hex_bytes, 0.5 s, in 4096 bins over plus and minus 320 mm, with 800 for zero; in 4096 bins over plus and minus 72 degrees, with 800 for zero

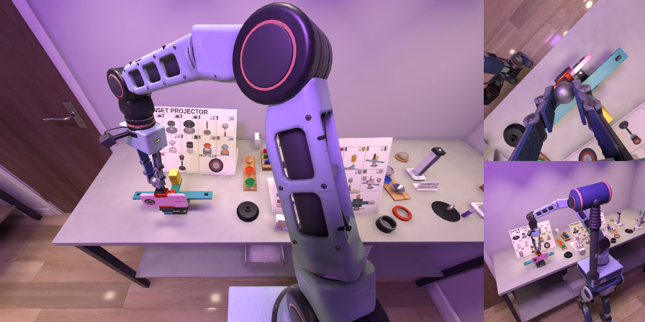R -263 455 367, -8 98 -15, -87 1 50, 27. Base. Head 0 46. Camera 695, 0 72 70, 100 0 0

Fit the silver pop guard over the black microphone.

8028007F7800800800AF3800800800800800
